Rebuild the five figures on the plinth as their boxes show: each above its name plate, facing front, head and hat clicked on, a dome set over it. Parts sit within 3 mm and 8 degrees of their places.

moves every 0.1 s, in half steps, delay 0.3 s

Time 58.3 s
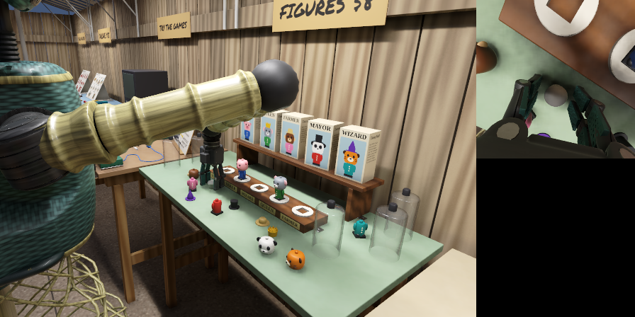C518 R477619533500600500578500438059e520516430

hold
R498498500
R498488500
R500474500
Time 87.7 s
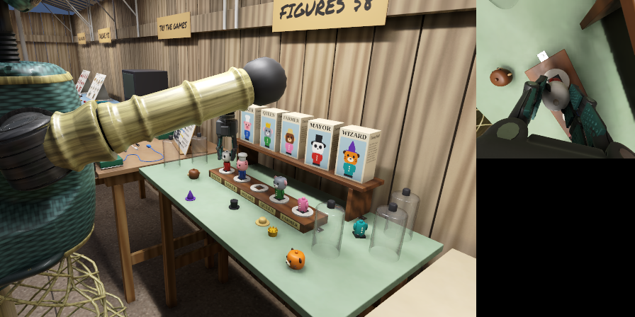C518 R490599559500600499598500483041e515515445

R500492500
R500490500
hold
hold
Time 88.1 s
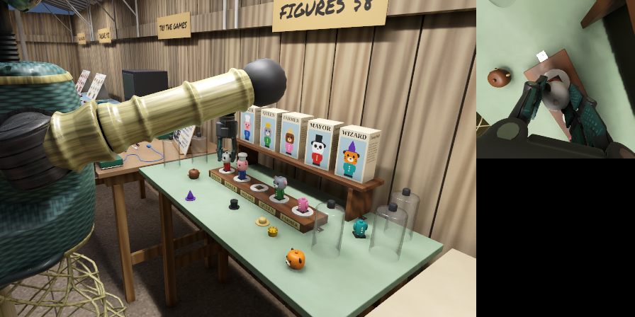C518 R490600559500600499599500483041e515515445

hold
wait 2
R500504500
R500510500
hold
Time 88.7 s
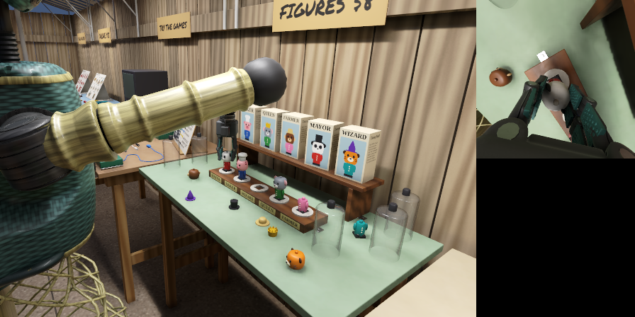C518 R490599559500600499599500483041e515515445

hold
hold
hold
hold
R500502500500500502531
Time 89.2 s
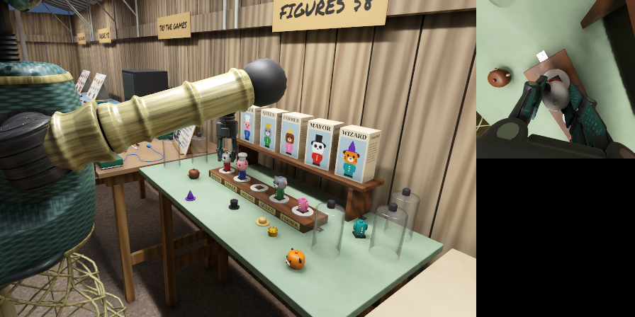C518 R490600559500600499599500483041e515515445

hold
R500500500
hold
R498492500
R498484500
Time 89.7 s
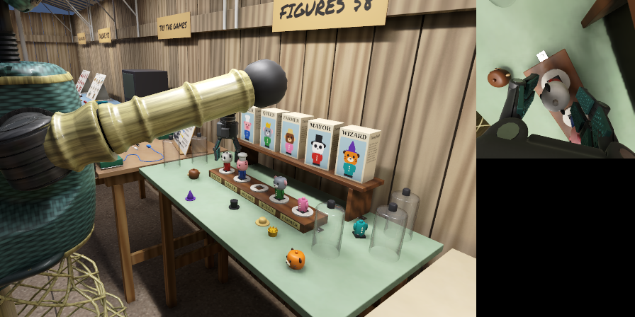C518 R491600559499600499599501483072e516516444

R494466499500502498500
R484448498500504500500
R462448500500506500500
R435462498500510500500e489476510
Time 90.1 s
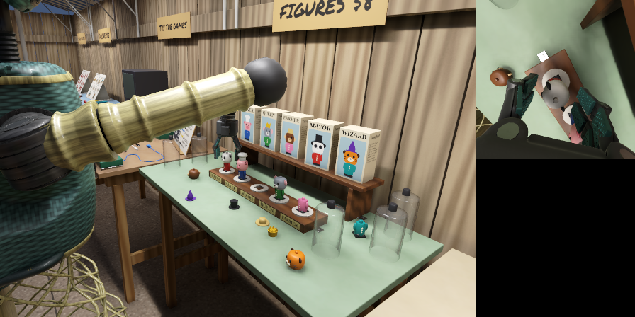C518 R490595559500600499598500482072e515513444

R417484497498514500500
R408500496500516500500
R413522497500514500500
R425548497498512502500
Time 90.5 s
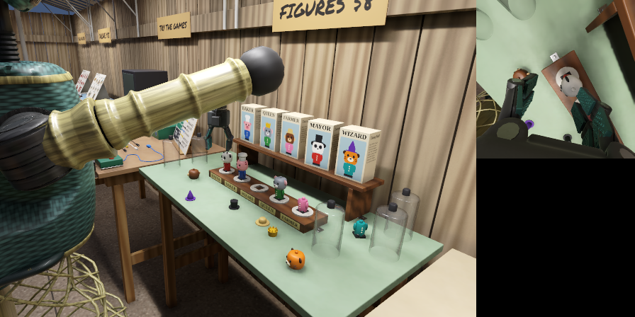C518 R475588558500600499596500473072e513507446

R443564499500510502500
R459568498500506500500
R471556496500504500500
R482538499
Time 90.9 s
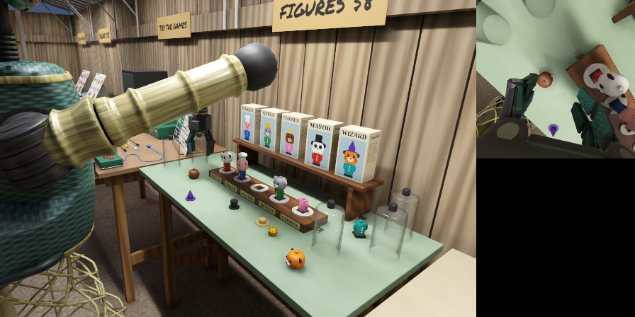C518 R460599557500600499594500465072e510508453

R490520500500502502500
R496508499
hold
hold
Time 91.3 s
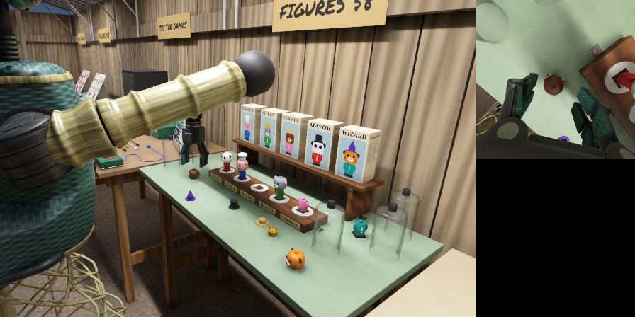C518 R456607557500600499593500463072e509511456

hold
hold
R498512502
R496528503
R496542503
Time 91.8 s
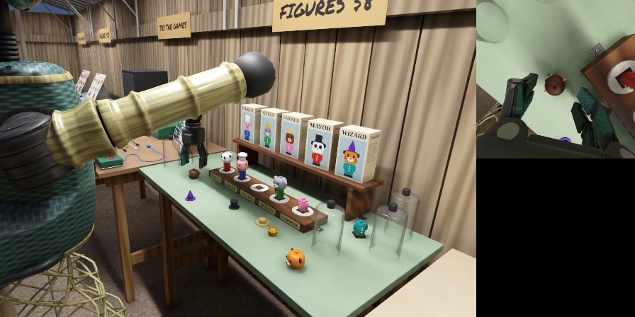C518 R456607557499600499593501463072e510511456

R498546500
R500538498e503526508
R500526500e503522506
hold
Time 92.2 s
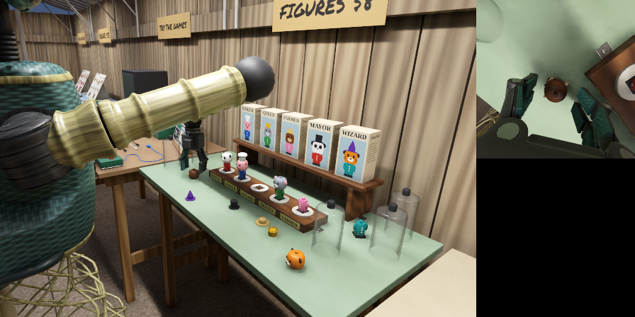C518 R456615557499600499593500463072e510516458

R498504500
hold
hold
R500500500500500500460
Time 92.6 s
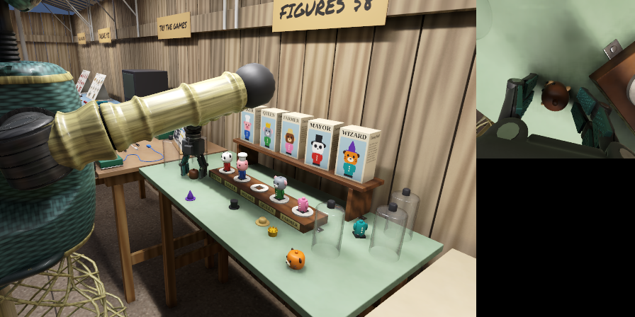C518 R456619557499600499593501463072e510518459

hold
hold
hold
R500496500
R500484500
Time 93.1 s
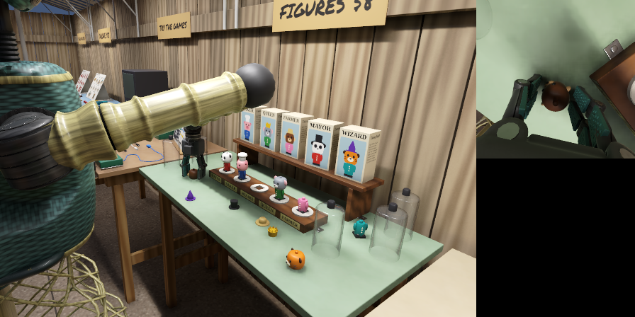C518 R456619557499600499593501463042e510518459

R502468498500498500500
R512446486500492500500
R528428473500486500500
R550426458500476500500
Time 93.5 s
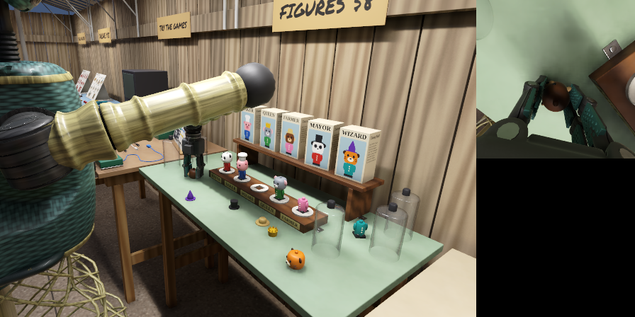C518 R456616557499600499593501463042e510516458

R562434444500468500500
R569440439498466500500
R569440439498466500500
R569440439498464498500e518488410
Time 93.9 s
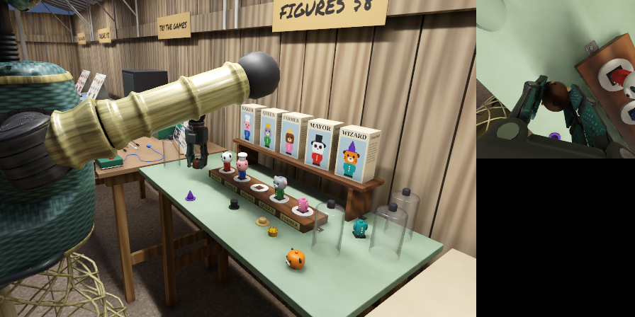C518 R464602550499600500597501477042e514509443

R569442439498464498500e517494412
R571448436498464500500e515500411
R573456434498464500500
R578476429498460498500
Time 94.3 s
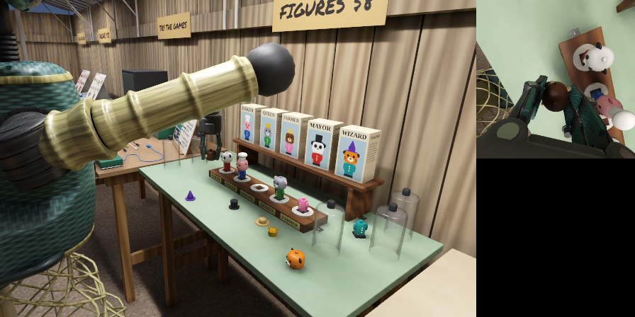C518 R481587535500600500600500507042e519507423

R580494429500458498500
R582504429500460500500
R582508427498460500500
R582508427498458498500e504534418
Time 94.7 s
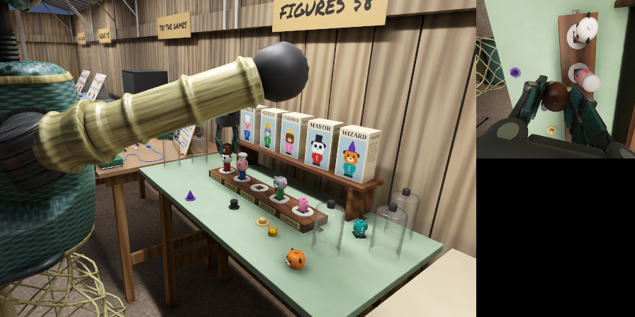C518 R496581521500600499594500533042e521509402

R582508429500458498500e500532421
R582508427500460500500e494526424
R582508427498460498500e493526428
R582508427498458498500
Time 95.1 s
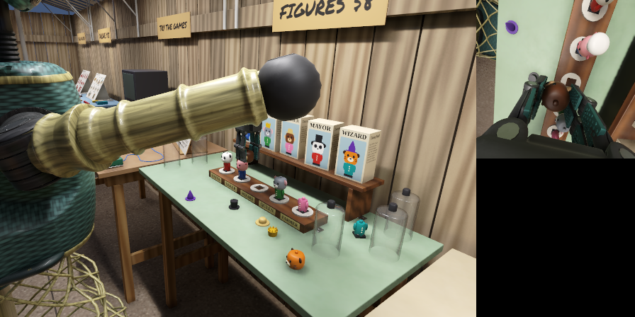C518 R514582505500600500579500561042e522515384

R582508427500458498500
R580508427500458498500
R578510429498460498500
R571526438498464498500
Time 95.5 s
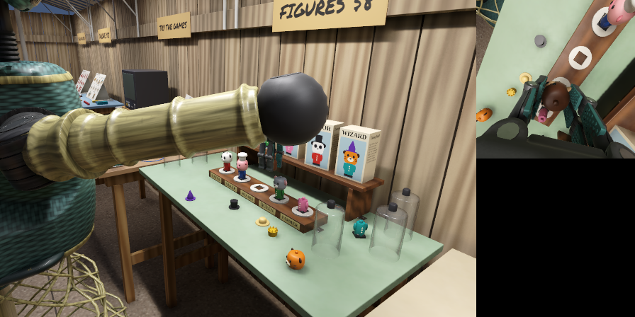C518 R535585487500600500553500585042e520521368

R559540448500470500500
R537540466500480500500
R518530485500490498500
R506514497
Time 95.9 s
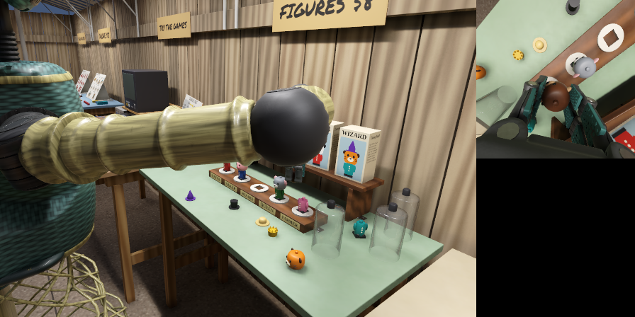C518 R549589474500600499530500595042e517525358

hold
hold
R498500500
hold
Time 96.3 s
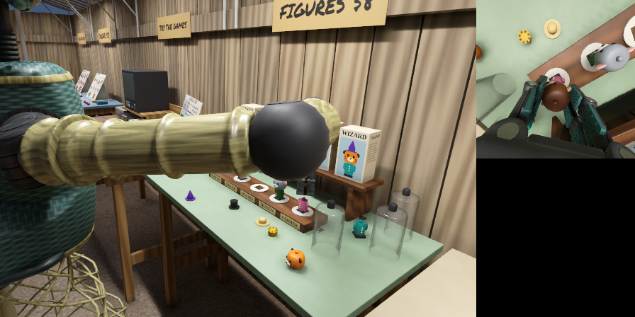C518 R553594471501600500523500597042e517527357

hold
hold
R498510502500498500500e502512502
R497520505
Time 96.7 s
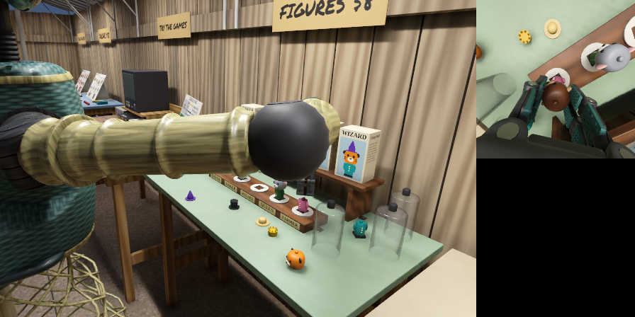C518 R553594471501600500523500597042e517527356

R496520503500498500500
R498514500
R498516500
R498524500
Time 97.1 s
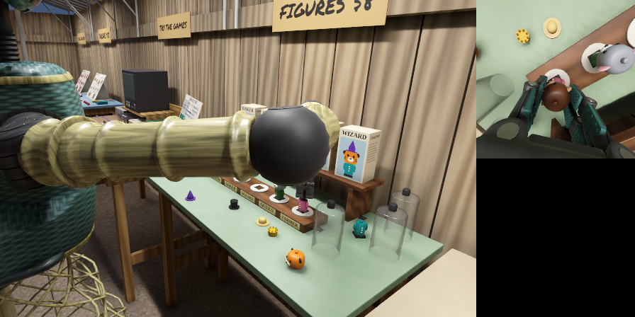C518 R553598471501600500522500598042e518529357

R500524500
hold
R500502500
R498492500
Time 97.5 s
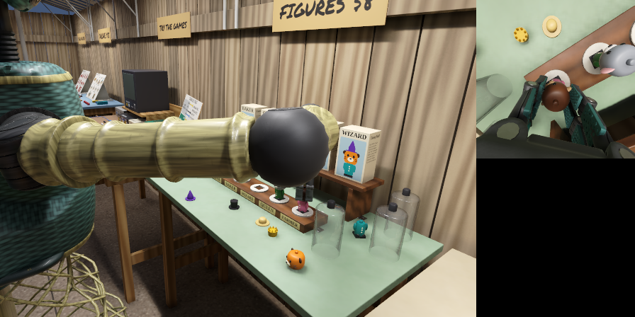C518 R553600471501600500522500598042e518530357

hold
R498492500
hold
hold
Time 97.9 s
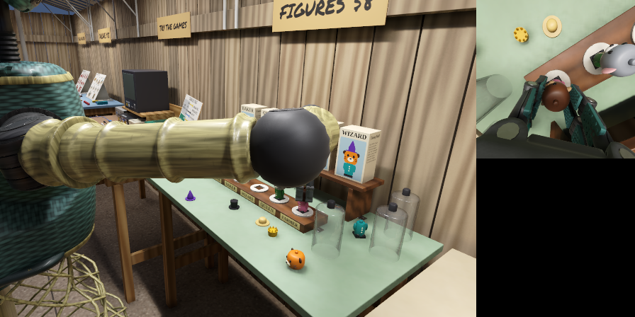C518 R553599471501600500522500598041e518530357

hold
R500504502
R500510502
hold
hold
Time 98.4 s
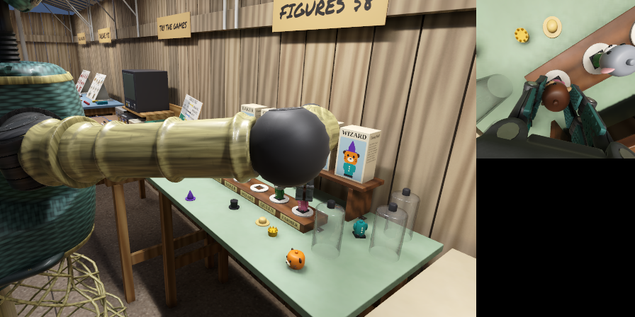C518 R553600471501600500522500598041e518530357

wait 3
R498502500500500500528
hold
hold
R500500500
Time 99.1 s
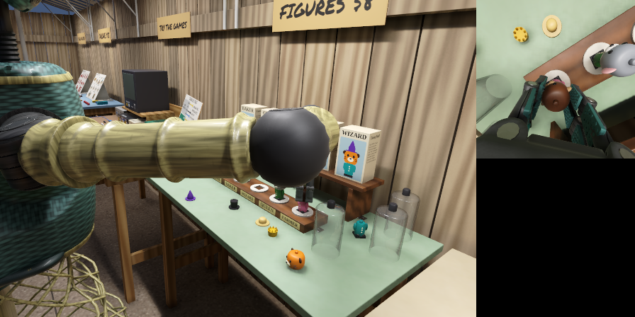C518 R553600471501600500522500598041e518530357

hold
hold
R498492500
R498482500
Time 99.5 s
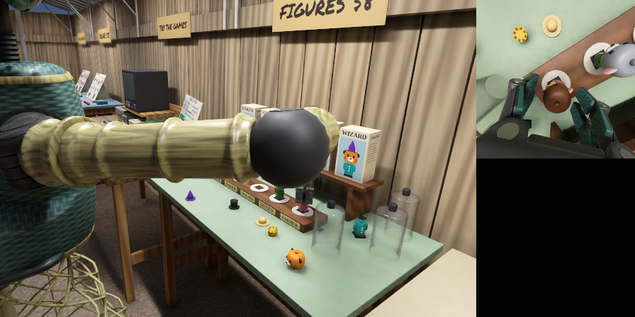C518 R553601471501600500522500598070e518530357

R493464497500504500500
R484444490500508500500
R468442475500518500500
R447460456500532500500e475494445
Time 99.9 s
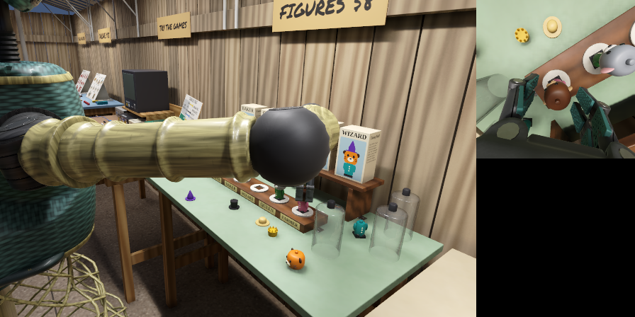C518 R552597471501600500523500597070e517528356

R432484440498542500500e471510434
R425506437498544502500e467512428
R433530444500542502500e468516434
R444554454500534502500e476528451
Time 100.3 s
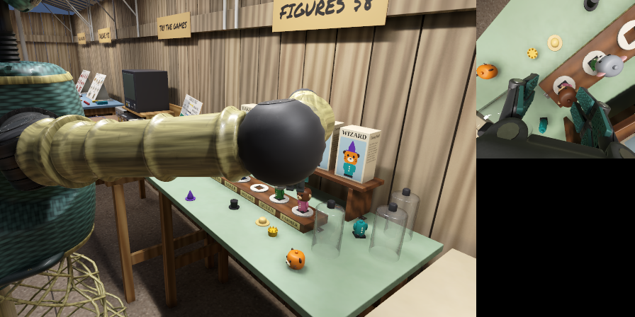C518 R540588460501600499547500588070e512527345

R458570466498524502500
R474580478498516502500
R484568488500508500500
R489544494500504500500
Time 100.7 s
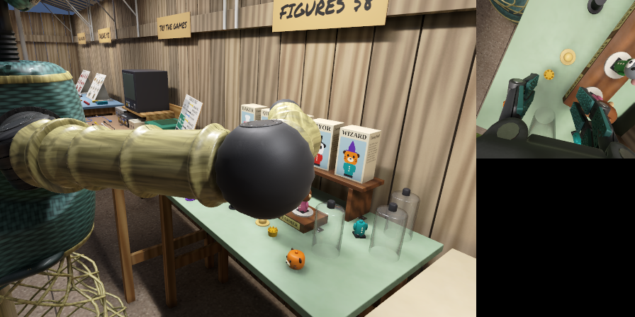C518 R529601451501600499566500575070e507532334

R493522497
R498508498500502500500
hold
hold
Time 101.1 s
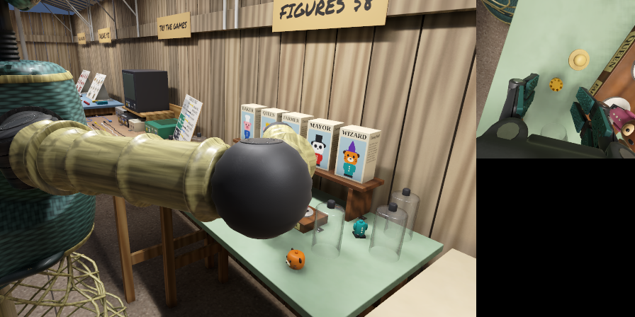C518 R527610449501600499569500573070e506535332

hold
hold
R499510504500500500481
R499522506
R499532504
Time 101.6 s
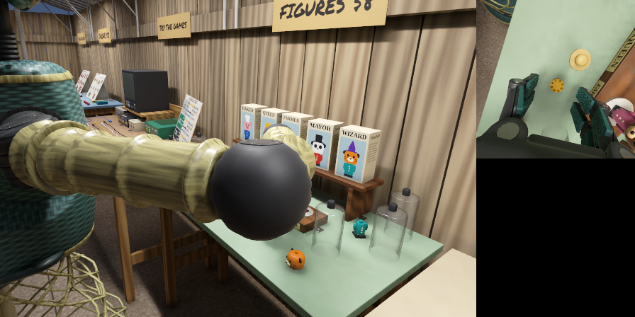C518 R527610449501600499569500572070e506535332

R498536502
R498530500
R500520502
R500508502
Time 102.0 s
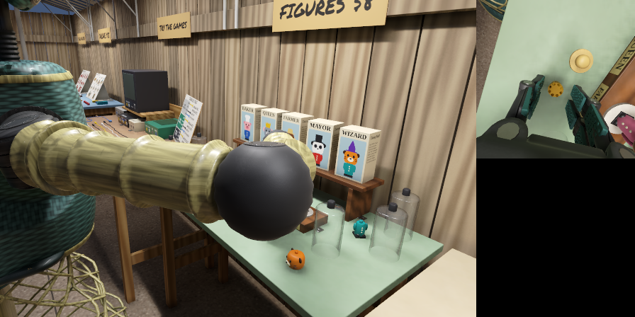C518 R527616450501600499569500572051e507536334

R498502500
hold
hold
R500498500500500500466
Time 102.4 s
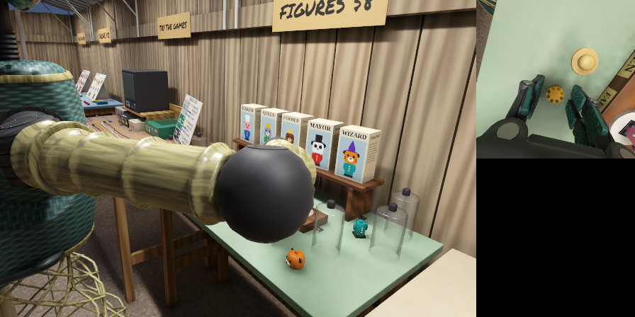C518 R527619450501600499569500572051e508537334

hold
hold
hold
R498498502
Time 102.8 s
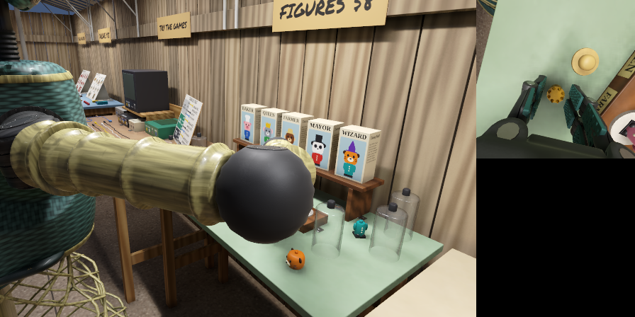C518 R527619450501600499569500572027e507537334

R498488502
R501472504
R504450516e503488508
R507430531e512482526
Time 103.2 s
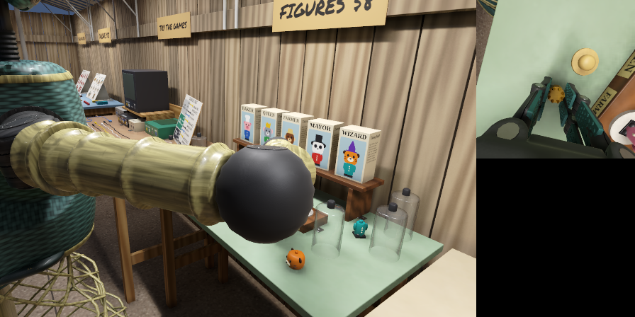C518 R527617450501600499569500572026e507537334

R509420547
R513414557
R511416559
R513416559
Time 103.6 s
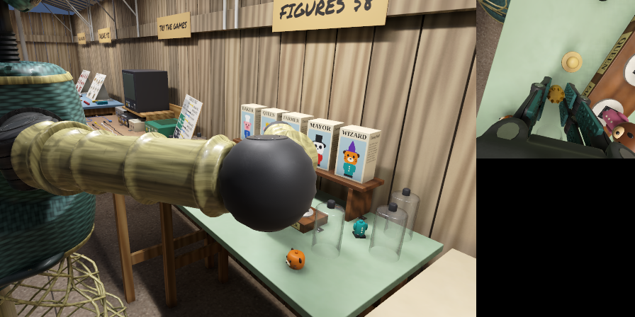C518 R529601458501600499569500572027e510532339

R515420560
R516426564e520468562
R518448578
R519476586
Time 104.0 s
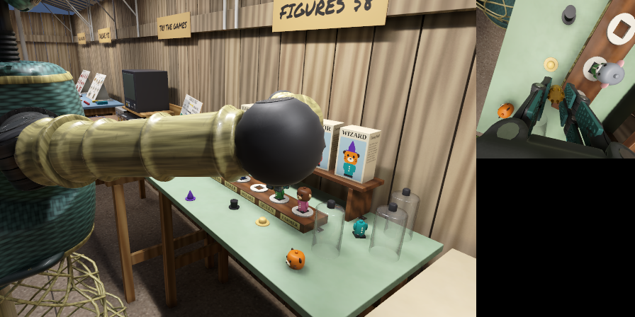C518 R532585469500600499569500572026e514523351

R518512580
R514536567
R510538541
R505532521
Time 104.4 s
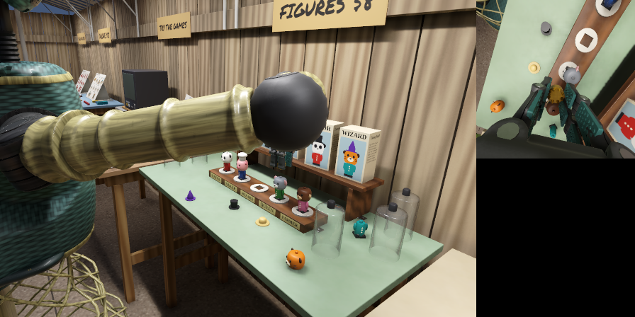C518 R536579487500600499569501572026e519518368

R501516506
hold
hold
hold
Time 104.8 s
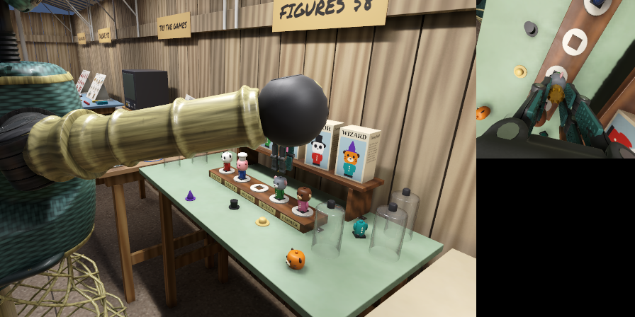C518 R538586493501600499569500572025e521520374

hold
R497500505489500492500
R495500509479500483500
R495498509484500486500
R498498502493500495500
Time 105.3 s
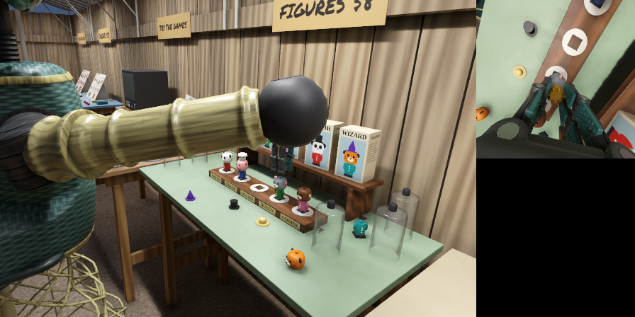C518 R537586493505600494569501572025e521519376

hold
hold
hold
hold
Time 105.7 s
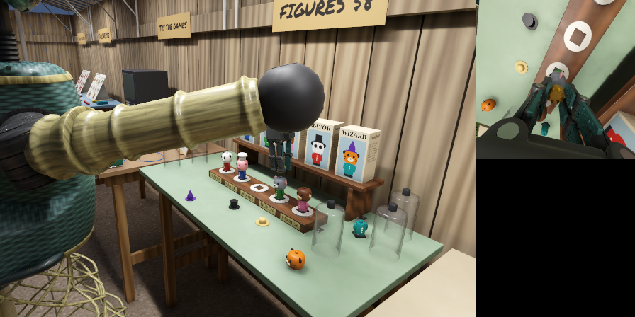C518 R537586493509599489569502572025e521516381

hold
hold
R498510500
R496518501e504516499
